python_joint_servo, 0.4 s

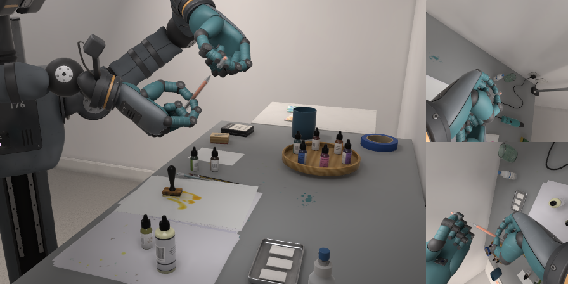R joints 109 -4 -89 80 -92 26 -25, 401 318 297, -20 98 9, 65 20 -73, 0, tips 18 38 105, 19 53 108, 7 44 66, -9 40 59, -20 38 54. L joints -3 121 34 96 102 -71 130, 482 327 365, 73 -50 -47, -25 -83 50, 0, tips 17 -38 105, 19 -56 108, 7 -44 65, -10 -40 58, -21 -38 54. Torso joints 544. Camera 1082 43 470, -86 39 -33, 41 91 0
right.servo_j([1.895, -0.064, -1.556, 1.402, -1.599, 0.453, -0.438])
right.gripper.move(0.000)
right.move_thumb(0.018, 0.038, 0.105)
right.move_index(0.019, 0.053, 0.108)
right.move_middle(0.007, 0.044, 0.066)
right.move_ring(-0.009, 0.040, 0.059)
right.move_little(-0.020, 0.038, 0.054)
left.servo_j([-0.051, 2.109, 0.598, 1.679, 1.786, -1.246, 2.270])
left.gripper.move(0.000)
left.move_thumb(0.017, -0.038, 0.105)
left.move_index(0.019, -0.056, 0.108)
left.move_middle(0.007, -0.044, 0.065)
left.move_ring(-0.010, -0.040, 0.058)
left.move_little(-0.021, -0.038, 0.054)
torso.move(0.544)

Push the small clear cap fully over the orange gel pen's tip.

right.move_thumb(0.021, 0.059, 0.090)
right.move_index(0.024, 0.031, 0.090)
right.move_ring(-0.010, 0.040, 0.060)
left.servo_j([0.011, 2.057, 0.567, 1.794, 1.729, -1.250, 2.376])
left.move_thumb(0.021, -0.059, 0.091)
left.move_index(0.024, -0.035, 0.092)
left.move_middle(0.007, -0.044, 0.066)
left.move_ring(-0.010, -0.041, 0.058)
left.move_little(-0.020, -0.038, 0.054)
